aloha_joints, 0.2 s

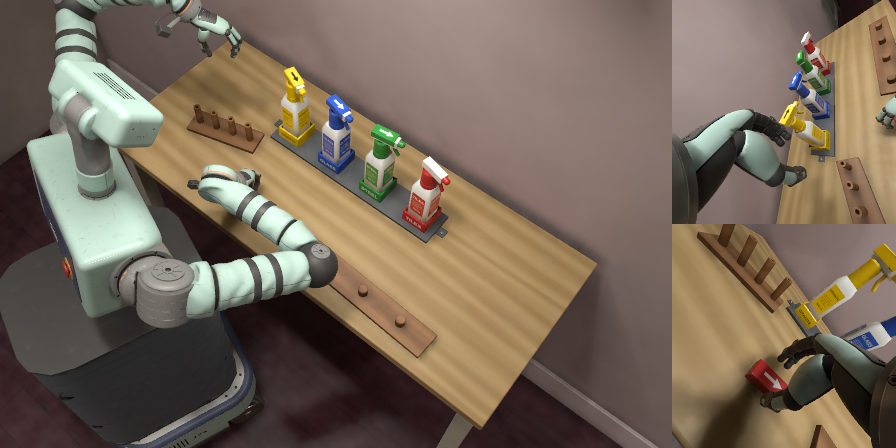R joints 80 28 -77 126 68 -107 115, 369 61 34, 0 0 -100, 85 52 0, 46, tips 12 10 105, 21 69 106, 6 69 105. L joints 69 92 -17 123 130 -98 59, 436 256 311, 1 -1 -100, -89 46 -1, 40, tips 13 -13 104, 20 -66 105, 6 -66 105. Torso joints 180. Base. Camera 97 -831 1385, 27 45 -85, 86 -50 0
[1.197, 1.608, -0.292, 2.150, 2.274, -1.713, 1.023, 0.50, 0.013, -0.013, 0.104, 0.020, -0.066, 0.105, 0.006, -0.066, 0.105, 1.393, 0.484, -1.343, 2.203, 1.183, -1.869, 2.007, 0.58, 0.012, 0.010, 0.105, 0.021, 0.069, 0.106, 0.006, 0.069, 0.105, 0.180, 0.000, 0.000, 0.000]

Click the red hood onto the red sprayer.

[1.071, 1.686, -0.198, 2.157, 2.320, -1.645, 0.911, 0.50, 0.013, -0.013, 0.104, 0.020, -0.066, 0.105, 0.006, -0.066, 0.105, 1.388, 0.489, -1.342, 2.203, 1.176, -1.860, 1.999, 0.58, 0.012, 0.010, 0.105, 0.020, 0.069, 0.106, 0.006, 0.069, 0.105, 0.180, 0.000, 0.000, 0.000]
